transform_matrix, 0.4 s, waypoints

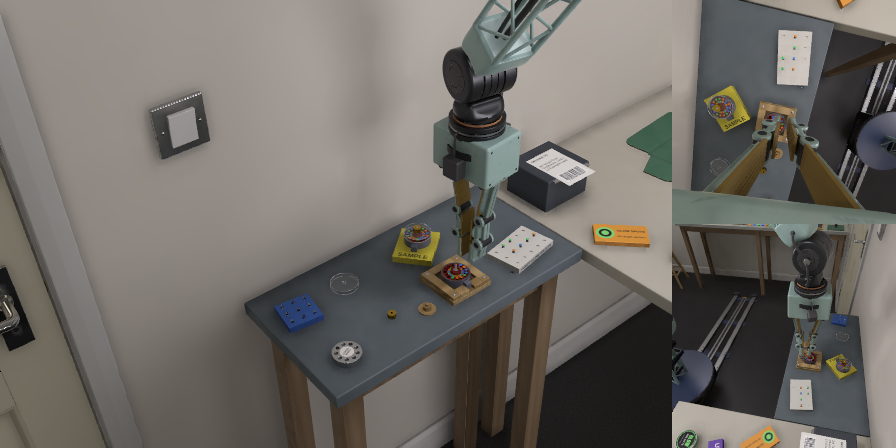R 870 -162 91, 1 0 -100, -100 -7 -1, 14. Camera 70 636 990, 67 -43 -60, -58 -81 -7
matrix: 0.071 -0.997 0.006 0.870 -0.997 -0.071 -0.003 -0.162 0.004 -0.006 -1.000 0.091; gripper: 0.014

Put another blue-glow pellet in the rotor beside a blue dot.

matrix: 0.129 -0.992 -0.001 0.844 -0.992 -0.129 -0.001 -0.223 0.001 0.001 -1.000 0.074
